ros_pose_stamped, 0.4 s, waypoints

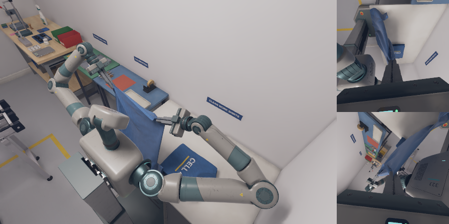R 313 -45 544, -10 88 -47, -87 -31 -38, 3. L 317 360 545, 8 -63 -77, 99 10 2, 3. Base. Camera -111 -485 1276, 50 45 -74, 67 -75 0
right_pose: {position: {x: 0.3132, y: -0.0453, z: 0.5440}, orientation: {x: -0.751, y: 0.414, z: 0.299, w: 0.418}}
right_gripper: {position: 0.0028}
left_pose: {position: {x: 0.3173, y: 0.3598, z: 0.5449}, orientation: {x: 0.633, y: 0.697, z: -0.219, w: 0.257}}
left_gripper: {position: 0.0026}
base: {forward: 0.0000, left: 0.0000, turn_left: 0.000}

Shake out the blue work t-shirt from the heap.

right_pose: {position: {x: 0.3782, y: -0.0437, z: 0.5064}, orientation: {x: -0.705, y: 0.485, z: 0.317, w: 0.409}}
right_gripper: {position: 0.0000}
left_pose: {position: {x: 0.3790, y: 0.3599, z: 0.5061}, orientation: {x: 0.640, y: 0.700, z: -0.187, w: 0.256}}
left_gripper: {position: 0.0000}
base: {forward: -0.0007, left: 0.0000, turn_left: 0.000}
